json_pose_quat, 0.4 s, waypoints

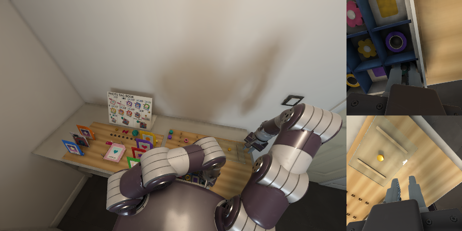R 443 -367 1025, 1 0 -100, -64 -77 0, 20. L 249 -138 862, 1 -1 -100, -41 -91 0, 14. Base. Camera 19 14 1711, 65 14 -74, 21 -98 0
{"right": {"position": [0.443, -0.367, 1.025], "rotation": [0.001, -0.941, 0.339, -0.002], "gripper": 0.020}, "left": {"position": [0.249, -0.138, 0.862], "rotation": [0.003, 0.977, -0.211, 0.004], "gripper": 0.014}, "base": [0.000, 0.000, 0.000]}

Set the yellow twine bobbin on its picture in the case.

{"left": {"position": [0.250, -0.135, 0.893], "rotation": [0.003, 0.979, -0.205, 0.003], "gripper": 0.025}}
